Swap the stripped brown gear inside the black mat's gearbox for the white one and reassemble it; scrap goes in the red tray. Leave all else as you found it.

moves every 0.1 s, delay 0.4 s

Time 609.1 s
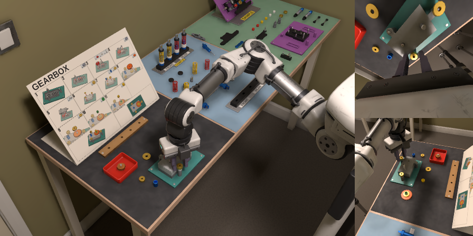C545 R503727424500600500593500536027e562671492

R497480500500493500500
R487484499500476500500
R476495497500459500500e484509489
R469504496500449500500e479513485
R467508496500445500500e478516484
R468511497500444500500e479518484
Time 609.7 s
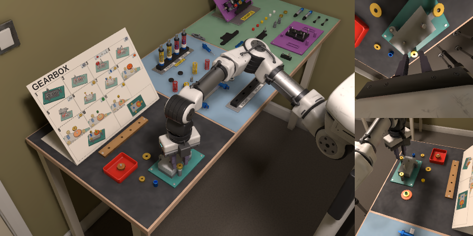C545 R503722424500600500591500541027e562669492

R468513497500444500500e481516483
R469515497500444501500e482516483
R472518496500445501500e483516483
R478521497500450501500e488513487
R485521498500459501500
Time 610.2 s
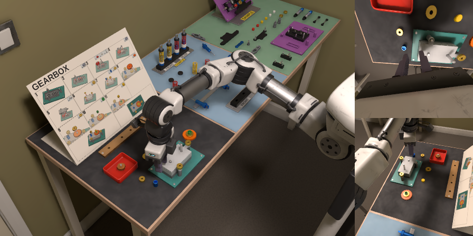C545 R488724422501600500524500597027e551677484

R492513500500476501500
hold
R500500500500499500500
hold
hold
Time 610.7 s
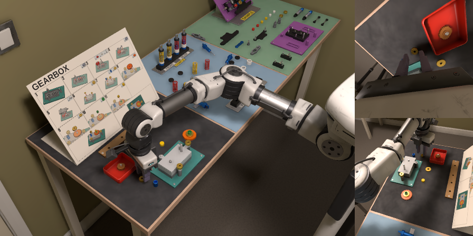C545 R474734420501600500437501577027e544685476

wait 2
R500504500
R499508500
R499508500
R500506500
hold
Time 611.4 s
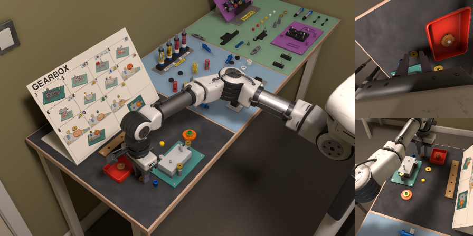C545 R474735420500600500431501573027e544686476

hold
R500500500501500500481
hold
hold
hold
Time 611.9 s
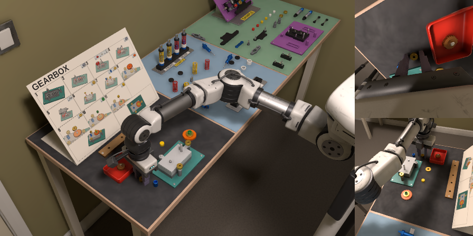C545 R474738420501600500431501573027e544688476

hold
hold
R501493501500479500500
R503487503500458500500e503493503
R505485505500449500500e505494506
R507486507500448500500e506497508
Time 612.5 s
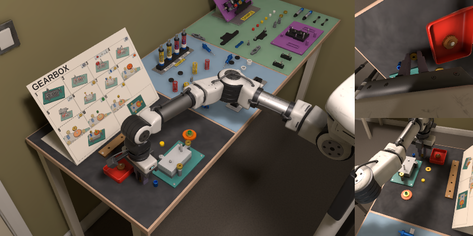C545 R474738420501600501431500573017e543687476

R508488509500448500500e507497509
R509489509500448499500e508496509
R509488509500448499500e508497509
R509488509500448500500e506498508
R510489510500448500500e507500509
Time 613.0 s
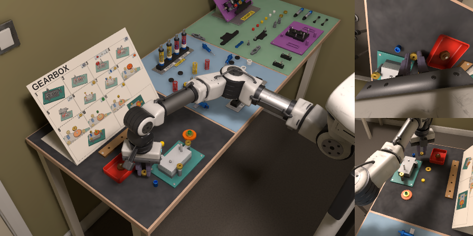C545 R476732422500600500400500503017e545685478

R510489510500448500500e509499510
R510490510500448500500e510488509
R509490510500448500500e511485509
R510490510500448499500e510493509
R510491511500451499500e509500509
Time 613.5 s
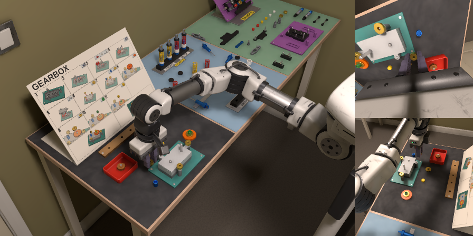C545 R481726427500600500441500419017e549684483

R510495511500467500500e510501510
R510498510500485500500
R507499506500495500500
R502500502
hold
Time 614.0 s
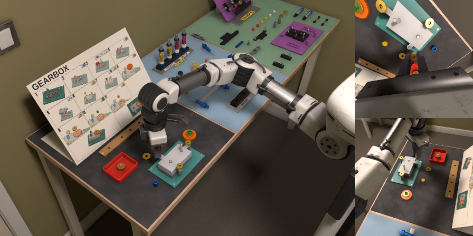C545 R486720433500600500528500404017e554681488

R500501500
hold
hold
hold
R500508501
R500515501
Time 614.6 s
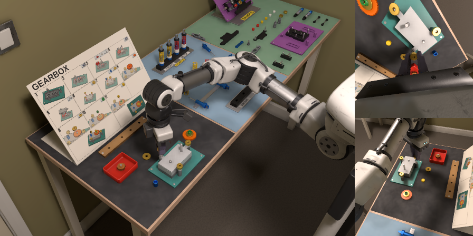C545 R488720435500600500535500406017e557681491

R500514501
R500508500
R500505500
R500505500
hold
R500502500
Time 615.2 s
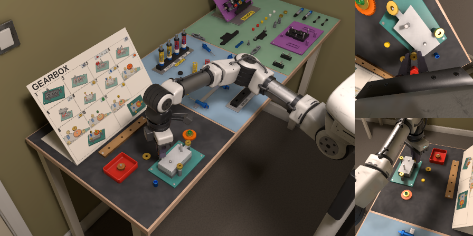C545 R488725436500600500535500406017e557684491

hold
hold
R500502500500523500500e501495500
R500502500500546500500
R500502500500555500500
R500502500500557500500e501494500
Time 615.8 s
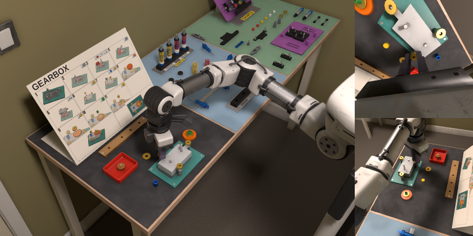C545 R488726435500600500535500406017e557685492

R500502500500557500500
R500502500500557500500e502492500
R500502500500557500500
R500502500500557500500e501492499
R500502500500557500500
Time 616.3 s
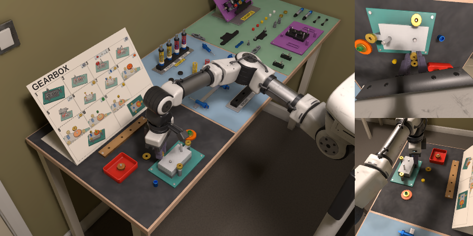C545 R488726436500600500453500412017e557682492

R500502500500557500500e501492499
R500502500500557500500
R499502500500557500500e502490499
R499502500500557500500
R499501500500557500500e502489498
